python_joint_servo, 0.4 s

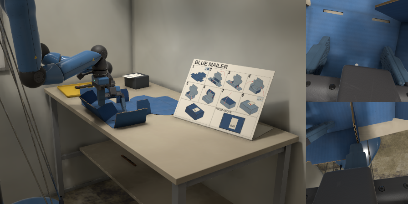R joints -18 -4 109 0 -104 18, 390 -117 98, 1 0 -100, -1 -100 0, 0. L joints -22 14 67 27 -72 -74, 479 -55 20, 0 -47 -88, -100 0 0, 93. Torso joints 758. Base. Camera -155 -1582 574, 46 84 -29, 87 -49 0
right.servo_j([-0.306, -0.074, 1.895, -0.002, -1.818, 0.311])
right.gripper.move(0.000)
left.servo_j([-0.392, 0.252, 1.167, 0.477, -1.256, -1.296])
left.gripper.move(0.093)
torso.move(0.758)
base.move(0.000, 0.000, 0.000)

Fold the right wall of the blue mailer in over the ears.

right.servo_j([-0.272, 0.020, 1.757, 0.002, -1.773, 0.277])
left.servo_j([-0.398, 0.249, 1.147, 0.473, -1.232, -1.301])
left.gripper.move(0.094)
torso.move(0.756)
